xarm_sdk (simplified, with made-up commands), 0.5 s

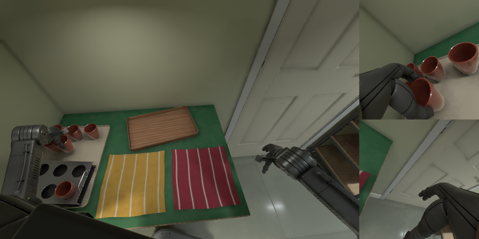R 480 -239 107, 0 0 -100, 99 -14 0, 81, tips 13 -11 103, 20 89 104, 5 90 105, -9 33 56, -18 33 50. L 356 607 99, 0 0 -100, -66 -75 0, 48, tips 13 -8 105, 20 -69 105, 5 -69 105, -8 -33 51, -17 -33 46. Base. Head 14 50. Camera 127 20 685, 62 16 -76, 25 -97 0
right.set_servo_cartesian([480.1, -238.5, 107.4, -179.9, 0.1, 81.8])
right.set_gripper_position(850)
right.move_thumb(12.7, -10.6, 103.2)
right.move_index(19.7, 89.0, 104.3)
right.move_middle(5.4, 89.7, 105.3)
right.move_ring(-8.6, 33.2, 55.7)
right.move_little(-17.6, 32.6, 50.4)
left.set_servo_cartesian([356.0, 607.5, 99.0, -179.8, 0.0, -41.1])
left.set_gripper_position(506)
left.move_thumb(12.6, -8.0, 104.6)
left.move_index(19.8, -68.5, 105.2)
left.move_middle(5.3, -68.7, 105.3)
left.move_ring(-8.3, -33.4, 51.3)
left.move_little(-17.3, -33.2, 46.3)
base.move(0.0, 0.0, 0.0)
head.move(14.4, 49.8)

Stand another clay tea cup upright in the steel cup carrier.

right.set_servo_cartesian([479.7, -238.6, 107.5, -179.9, 0.0, 81.8])
right.move_thumb(12.5, -10.3, 103.3)
right.move_index(19.8, 89.0, 104.3)
right.move_middle(5.5, 89.7, 105.3)
right.move_ring(-8.7, 33.3, 55.6)
right.move_little(-17.3, 32.6, 50.3)
left.set_servo_cartesian([247.2, 575.2, 128.1, -180.1, 0.2, -48.0])
left.set_gripper_position(353)
left.move_thumb(13.6, -21.0, 103.6)
left.move_index(19.1, -61.8, 104.5)
left.move_middle(5.3, -63.0, 104.2)
left.move_ring(-8.2, -33.8, 48.2)
left.move_little(-17.4, -33.2, 44.0)
base.move(0.1, 0.0, 0.0)
